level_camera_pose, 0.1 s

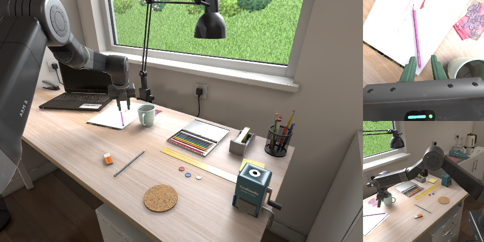R -271 386 882, -10 94 32, 95 0 31, 30. Camera 1216, 0 46 89, 100 -1 0
R432596471490594532595500531030

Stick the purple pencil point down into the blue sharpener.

R432597471490594532595500531030
